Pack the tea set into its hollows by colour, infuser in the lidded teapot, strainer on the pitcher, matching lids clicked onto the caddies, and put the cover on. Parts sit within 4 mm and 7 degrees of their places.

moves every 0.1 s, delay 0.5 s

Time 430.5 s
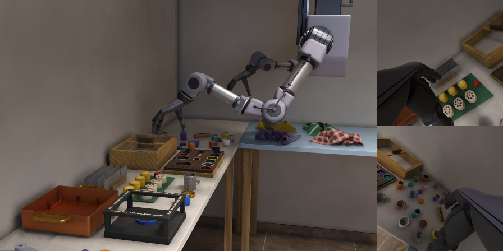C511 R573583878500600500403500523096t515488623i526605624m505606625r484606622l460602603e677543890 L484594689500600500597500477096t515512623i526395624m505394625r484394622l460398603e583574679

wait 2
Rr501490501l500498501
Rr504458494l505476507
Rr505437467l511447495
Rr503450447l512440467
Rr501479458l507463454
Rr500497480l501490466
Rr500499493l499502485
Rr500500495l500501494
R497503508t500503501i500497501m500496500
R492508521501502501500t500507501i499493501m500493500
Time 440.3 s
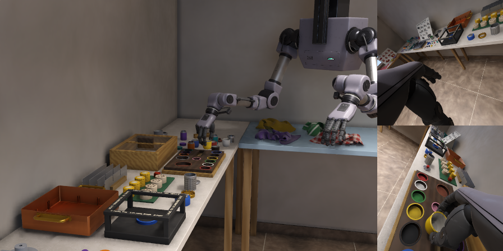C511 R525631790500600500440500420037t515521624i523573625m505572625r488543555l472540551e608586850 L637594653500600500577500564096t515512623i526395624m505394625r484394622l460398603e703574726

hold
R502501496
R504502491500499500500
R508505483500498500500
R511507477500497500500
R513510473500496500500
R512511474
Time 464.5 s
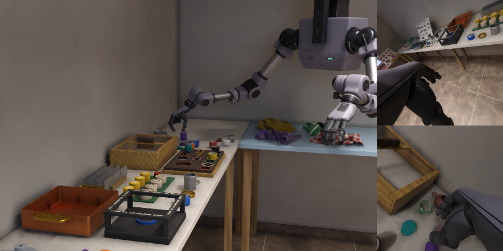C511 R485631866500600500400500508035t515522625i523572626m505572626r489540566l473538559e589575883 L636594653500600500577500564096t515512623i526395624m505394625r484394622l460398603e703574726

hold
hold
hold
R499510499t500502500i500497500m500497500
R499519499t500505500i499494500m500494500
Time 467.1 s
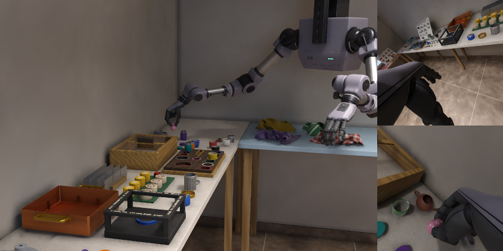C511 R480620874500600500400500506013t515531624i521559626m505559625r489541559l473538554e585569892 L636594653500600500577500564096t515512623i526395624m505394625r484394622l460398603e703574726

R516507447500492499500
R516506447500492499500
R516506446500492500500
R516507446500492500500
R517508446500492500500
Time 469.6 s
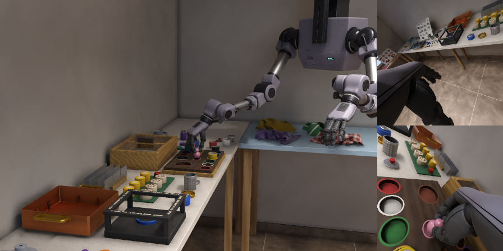C511 R512637773500600500410500455013t515531624i521559626m505558625r488543556l472540551e600574827 L636594653500600500577500564096t515512623i526395624m505394625r484394622l460398603e703574726

R500506500
R500506500
R500506500
R500506500t502509498
R500506500
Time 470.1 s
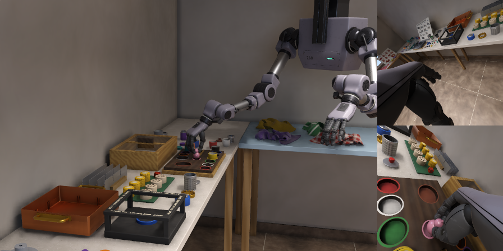C511 R512638773500600500410500456013t515531624i521559626m505558625r488543556l472540551e600573827 L636594653500600500577500564096t515512623i526395624m505394625r484394622l460398603e703574726

R499505500
R500503500
R500501500
hold
hold
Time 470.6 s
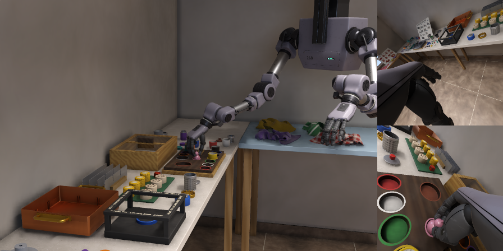C511 R512642773500600500410500456013t515531624i521559626m505558625r488543556l472540551e599573826 L636594653500600500577500564096t515512623i526395624m505394625r484394622l460398603e703574726

R500501500t501506499i500496499m500498499
R500502500t500501500i500499500m500499500
Rt500499500i500501500m500501500
hold
Rt500499500i500502500m500502500
R500499500m500502500
R500493500t500496500i500504500m500505500
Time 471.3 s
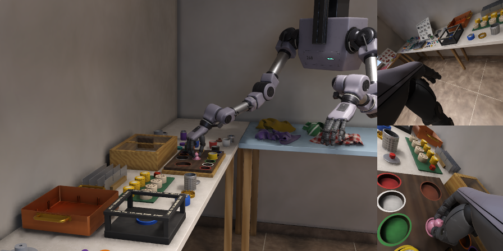C511 R511642773500600500410500456014t515529625i521559626m505558625r488543556l472540551e598572826 L636594653500600500577500564096t515512623i526395624m505394625r484394622l460398603e703574726

R500484500t500493500i501509500m500509500r500498504l500499503
R500470501t500491500i501512500m500512501r500499505l500499504
R499460505t500490500i501512500m500512501r500499505l500499504
R497465522500502500500t500489500i501511500m500511500r500499506l500499505
R494477542500503500500t500493500i501508500m500508500
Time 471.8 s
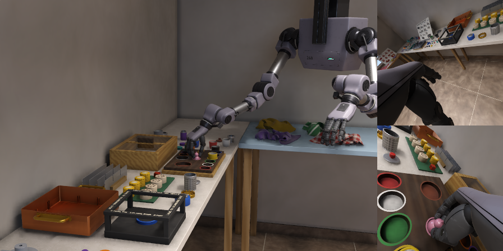C511 R511641773500600500410500456019t515528625i522562626m505561625r488543556l472540551e599572826 L636594653500600500577500564096t515512623i526395624m505394625r484394622l460398603e703574726

R493490555500504500500t500497500l500499503
R492497558500504500500r500500502
R493501557500504500500r500500501
R493502557501505500500
R492503557501505499500
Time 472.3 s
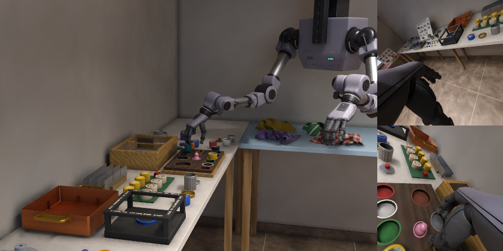C511 R510625784500600500409500458052t515513625i523580626m505580626r489540565l473538558e602578834 L636594653500600500577500564096t515512623i526395624m505394625r484394622l460398603e703574726

R492503556500504499500
R492503556500504500500
R493503558500505500500
R493503558500505500500
R492502557500504500500
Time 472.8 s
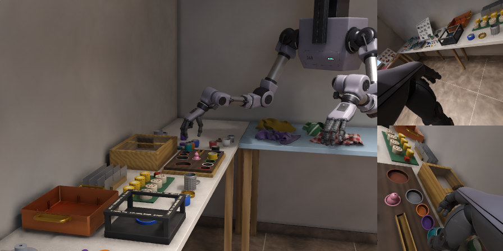C511 R506626814500600500406500466053t515513625i524581626m505580626r489540566l473538559e601584857 L636594653500600500577500564096t515512623i526395624m505394625r484394622l460398603e703574726

R492503557500504500500
R492503556500505500500
R493503557500505500500
R493502557500504500500
R493502558500504500500
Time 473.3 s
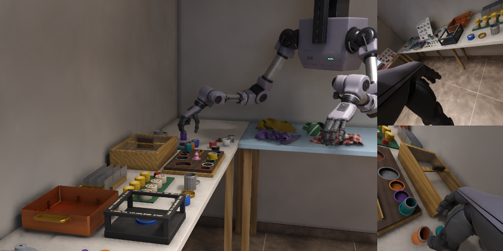C511 R503627841500600500404500472053t515513625i524581626m505580626r489540566l473538559e599581884 L636594653500600500577500564096t515512623i526395624m505394625r484394622l460398603e703574726

R492503557500505500500
R492504556500505500500
R493505556501504500500
R493508554501504500500
R494512547500504500500
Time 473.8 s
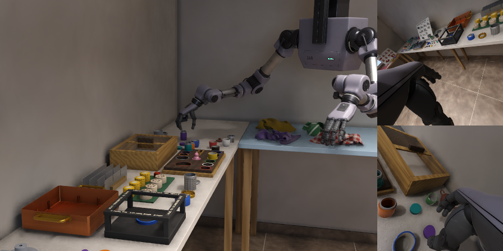C511 R499629874500600500402500481053t515513625i524581626m505580626r489540566l473538559e598570908 L636594653500600500577500564096t515512623i526395624m505394625r484394622l460398603e703574726

R496515530
R499514514
R500509504
hold
hold
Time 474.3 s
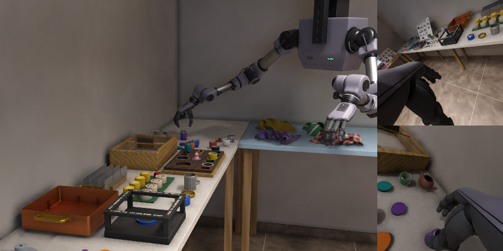C511 R495633901500600499401500488053t515513625i524581626m505580626r489540566l473538559e596559919 L636594653500600500577500564096t515512623i526395624m505394625r484394622l460398603e703574726

R500500500
R500502500t500502500i500498500m500498500
R499510500t500505500i500495500m500494500
R499519500t500508500i499492500m500491500
R500521499t500510500i499490500m500489500
R500517499t500511500i499489500m500489500
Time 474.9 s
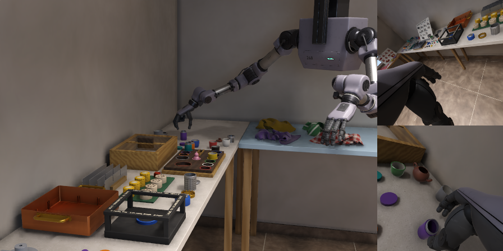C511 R495636903500600500401500488053t515513625i524581626m505580626r489540566l473538559e595561917 L636594653500600500577500564096t515512623i526395624m505394625r484394622l460398603e703574726

R500510500t500511500i499493500m500494500
Rt500502499i500498499m500499499
Rt501508497i500497498m500498498r500500498l500500499
Rt501511497i500495498m500496498r500500497l500500497
Rr500500497
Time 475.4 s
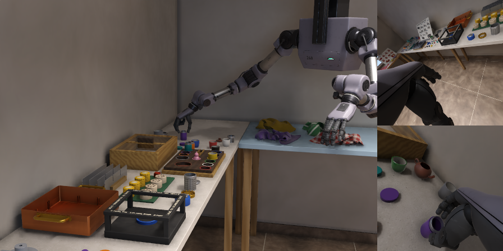C511 R495643903500600499401500488034t515521625i523571626m505570626r489540566l473538559e594566910 L636594653500600500577500564096t515512623i526395624m505394625r484394622l460398603e703574726

Ri499494499r500500497l500500498
R500499500r500500497l500500498
R500493499r500500497l500500498
R500486496
R501479484t502510498r500501497l500501498
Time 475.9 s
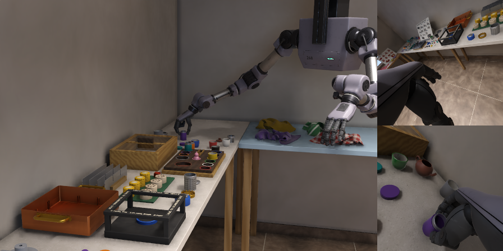C511 R494645903500600500401500488032t515522624i523570625m505568625r489540563l473538557e594566909 L636594653500600500577500564096t515512623i526395624m505394625r484394622l460398603e703574726

R501475468500499500500
R502478454500498500500
R502482447500497500500r500501498l500501498
R503485445500497500500
R502487444500497500500
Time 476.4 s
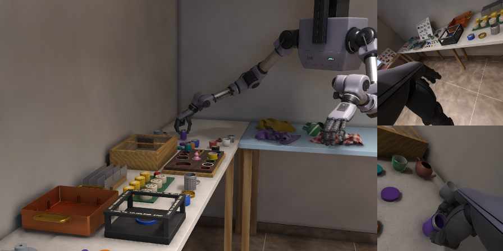C511 R495641902500600500401500488032t515522624i522570625m505568625r489540560l473538554e595564913 L636594653500600500577500564096t515512623i526395624m505394625r484394622l460398603e703574726

R502488445500497500500
R502488443499497500500
R503488444500497500500
R503488443500497500500
R503488443500497500500
